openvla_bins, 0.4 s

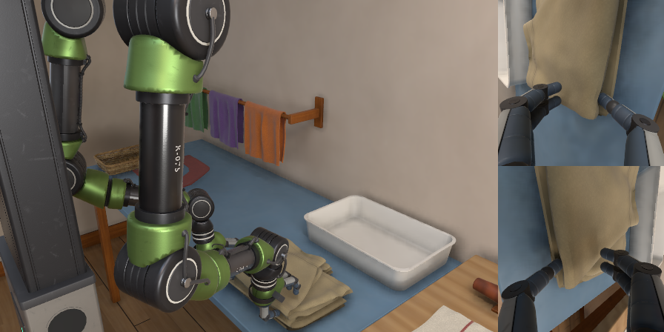R 89 345 1127, 40 49 77, 58 -79 20, 54, tips 0 -35 145, 12 36 147, -12 36 146. L -34 289 1270, 62 58 52, -58 79 -20, 52, tips 0 32 145, 12 -36 146, -12 -37 147. Base. Camera 811, -3 -93 -38

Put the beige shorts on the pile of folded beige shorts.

128 125 127 128 128 128 125 128 128 128 128 127 128 128 127 128 128 126 127 128 128 128 136 128 131 128 128 129 128 128 130 128 128 128 128
